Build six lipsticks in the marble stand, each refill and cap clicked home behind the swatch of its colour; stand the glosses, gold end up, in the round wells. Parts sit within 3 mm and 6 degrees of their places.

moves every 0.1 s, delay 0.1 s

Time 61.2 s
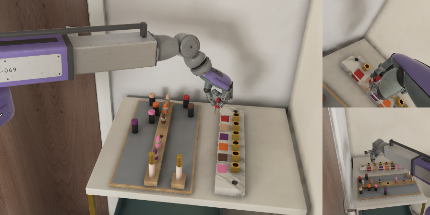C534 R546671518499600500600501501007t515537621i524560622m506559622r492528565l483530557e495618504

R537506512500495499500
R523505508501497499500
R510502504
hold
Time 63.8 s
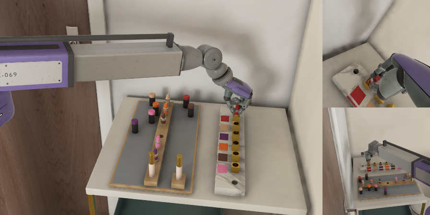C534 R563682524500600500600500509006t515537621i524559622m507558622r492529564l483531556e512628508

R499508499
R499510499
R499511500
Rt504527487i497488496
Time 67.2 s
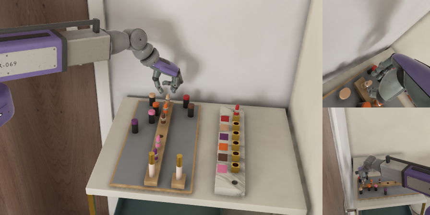C534 R507676546500600500597500523026t515527622i524568623m506568623r492531578l482532570e460622522

R500521499t500506500i500494500m500495500
R500523500i500494500m500495500
R499517500t500505500i500494499m500495500
R499509499t500505500i500495499m500495500
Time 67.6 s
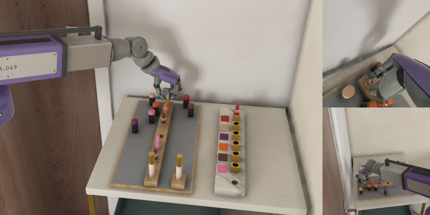C534 R507684547500600500597500523015t515532622i524562623m506563623r492531578l482532570e460628522

Ri500495499m500495500
Rt499500500i500498500m500497500
Rt500506497i499498499m500498498
Rt501512495i499496499m500496497r500499496l501499497
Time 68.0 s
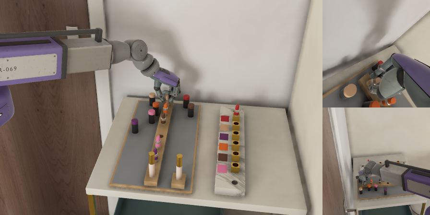C534 R507685546500600500597500523010t515533623i524558622m506559623r492531578l482532570e460630522

Rt502517493i498494498m500494496l502499496
Rt502514494i499493498m499493497r500499496
R499493499t501513495m499492497r500499496l502500496
R499482499r500499496l501499496
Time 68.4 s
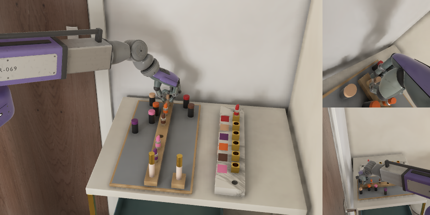C534 R507685546500600500597500523008t516536621i524559622m506560622r492530575l483531566e460630522

R505471496i498493498r500499496
R516465490m500493497r500499496l501499496
R530470481r500499496l501500496
R543482472
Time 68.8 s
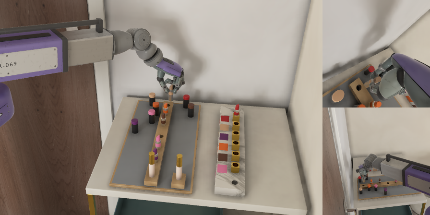C534 R511673544500600500597500523007t515536621i524558622m506559622r492529570l484530561e462622520

R550492467r500499496
R553498465r500500496l500500498
R554499464500500500500
R554500464
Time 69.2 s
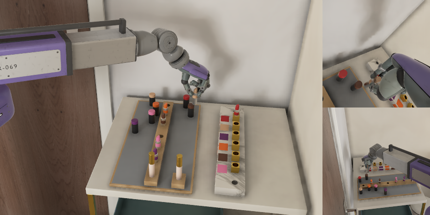C534 R532671530500600500597500523007t515536621i524558622m506559622r492528567l484530558e480618511

R552501465r500500497l500501500
R549502467
R543503471
R534505477
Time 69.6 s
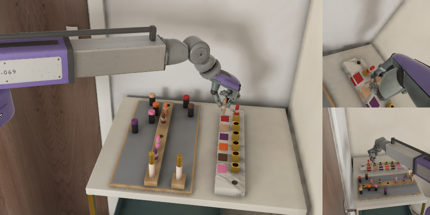C534 R553672516499600500597501523007t515536621i524558622m506559622r492528565l483531557e501619499

R521505486
R508502494
R500500498
hold
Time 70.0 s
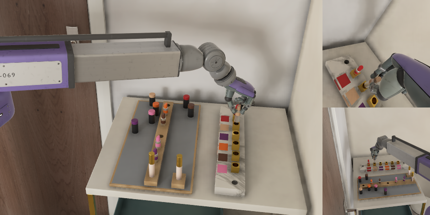C534 R561674511500600500597500523007t515536621i524558622m506559622r492528564l483531557e511621494

hold
hold
R499501500
R499503500
R499504500
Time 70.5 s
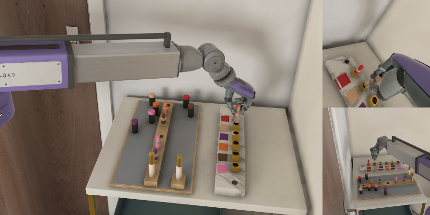C534 R561674511500600500597500523007t515536621i524558622m506559622r492528564l483531557e511621494

R499504499
R499504499
R499504499
R499504500
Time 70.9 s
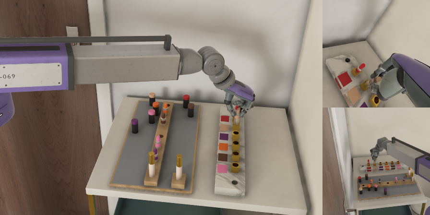C534 R561677511500600500597500523007t515536621i524558622m506559622r492528564l483531557e511623494

R499504500
hold
Rt500512496r499501498
hold
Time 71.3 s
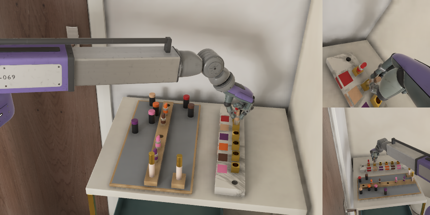C534 R561678512500600500597500523007t515536621i524558622m506559622r492528564l483531557e511625494

hold
R499502499t502520492i498489497m500489495r500500499
R499505499t503525488i498486495m499486493
R499506500
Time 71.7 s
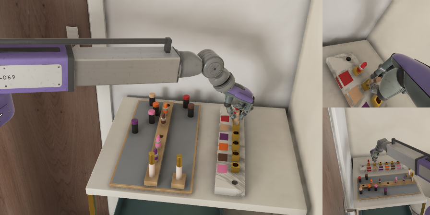C534 R561679511500600500597500523007t515536622i524558622m506559622r492529564l483531556e511625494

R499506500t503526487i497486495m499485493
R499506500
R499505499t504525488m501485493
R499506499
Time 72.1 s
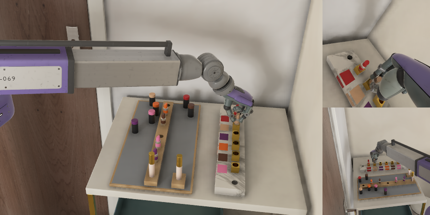C534 R561682512500600500597500523005t514537621i524556621m505559622r492529564l483531556e511628494

R499508499
R499510500
R499511499
R499511499t504527486m498485493
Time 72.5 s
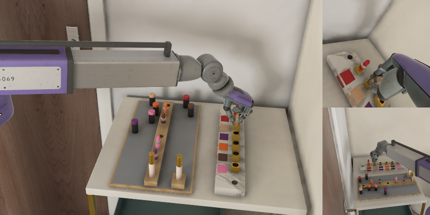C534 R561682512501600500597499523005t515537621i524556621m507559622r492529564l483531556e511629495

hold
hold
R500508499t502514495i498494498m500493497
R500505499t500499500i500499500m501500500r500500499l499500500
R500503499i500501500m501501500r500500501l500500501
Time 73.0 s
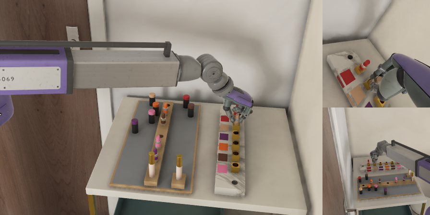C534 R561682512501600500597499523006t515537621i524556621m506559622r492529564l483531556e511629495

R499501499t500499500r500500501l501500500
R499497498i500501500m500501500r500500501l501500500
R499493498t500500499i500501500r500500499
R499485499t500496500i500505501m500505500r499500500l500500501
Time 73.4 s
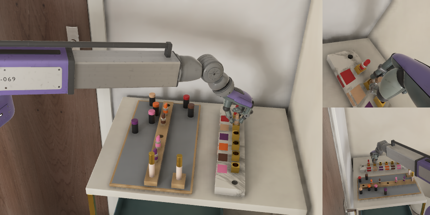C534 R561683512500600500597500523010t515534621i524558622m507562623r492529565l483531556e511629494

R499475500t500492500i500512501m500509500r500500504l500500502
R496464500500499500500i499511501r499502509l499501507
R491458502500497500500t501496501i499506500m500503500l500500507
R475463507500493500500m500499500r499502508l500500509
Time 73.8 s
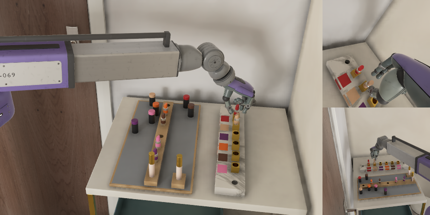C534 R561674512500600500597500523025t514528621i524567623m507569623r492529568l483531559e510621494

R459473514501489500500i500499500r500501505l500501508
R449486517501486500500r500501503l500500505
R445494519500485500500r500501502l500501503
R444500518500485500500l500501502
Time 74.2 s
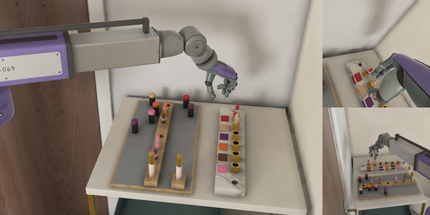C534 R544662518501600500592499539026t515527622i524568623m507568623r491531577l482532568e498611495

R444502518500485501500l500501502
R445506518500485501500
R446511518500485501500
R450518517501486501500
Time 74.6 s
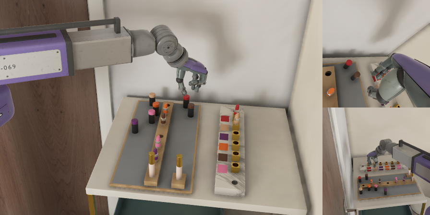C534 R521664525501600499582500558026t515527622i524568623m507568623r491532578l482532570e479612497

R457523514501488501500
R470525510500491501500
R482524505500493501500
R492515502
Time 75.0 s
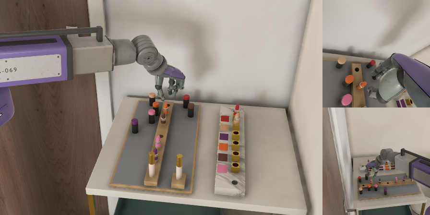C534 R506673531500600499572500569026t515527622i524568623m507568623r491532578l482532570e466619498

R497505500
hold
hold
R499511499t500502500i500498500m500498500
R499521499t500506500i500495500m500495500
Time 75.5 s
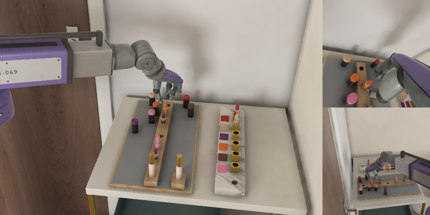C534 R505676531500600500570500571026t515527622i524568623m507568623r491532578l482532570e465622498

R500523500i500494500
R500517500t500505500i500494499m500495500
R499509499t500505500i500495499m500495500
Rt500504500i500496499m500495500
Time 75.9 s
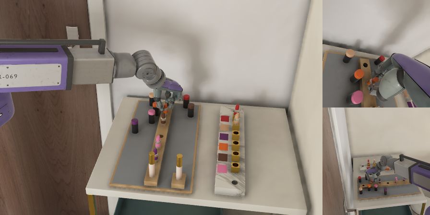C534 R505684532500600500570500571015t515533622i524562623m507563623r491532578l482532570e466629499

Rt500504500i500501500m500495500
Rt500502499i500503501m499499500
Rt500508497i499500500m499497498r500499498l500500499
Rt500509496m499496497r500499496l501499496
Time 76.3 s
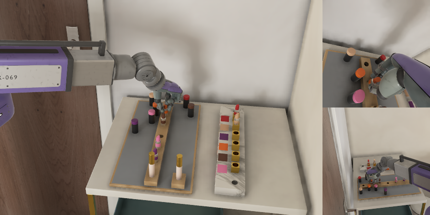C534 R505685531500600500570500571011t515535623i524561622m507560624r491532578l482532570e465630498

Rt500506498m500496498
Rt500506498i500497500m500494498r500499496l501499496
Rt500507498i500496499r500499496l501499496
R500493499t500509497i500495499m500493497r500499496
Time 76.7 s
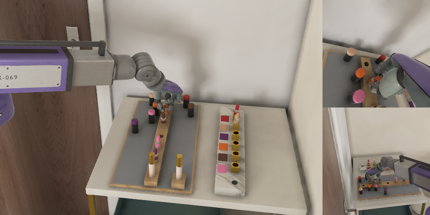C534 R505685531500600500570500571009t516537622i523562623m506560623r491531575l483531566e465630498

R500481499i499496499r500499496l501500496
R506471494r500499496l501500496
R517467484r500499496l501500496
R531472472r500499496l501500497
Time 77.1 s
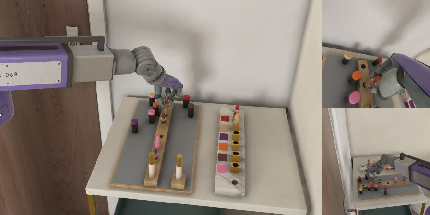C534 R506679531500600500571500571008t516536622i523560622m507559623r492530571l483531561e466624498

R543482463r500500496l500500498
R549492458t500510496r500500496
R550497456t500512495i500496499m499493497r500500496l500500499
R550499456t500513495i499495499m499492497r500500496
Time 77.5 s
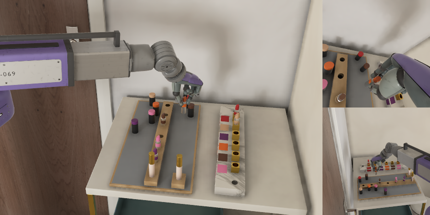C534 R522671517499600500570500571008t516536622i523560622m506559623r492529567l483531557e481618487

R549500457t500513495
R549501458
R546502459i499494498m500491496
R540504464
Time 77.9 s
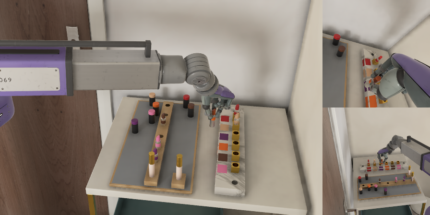C534 R543671499499600500570500571008t515537621i523560622m506559623r492529565l483531556e501619472

R531506472
R520505482
hold
R500499498
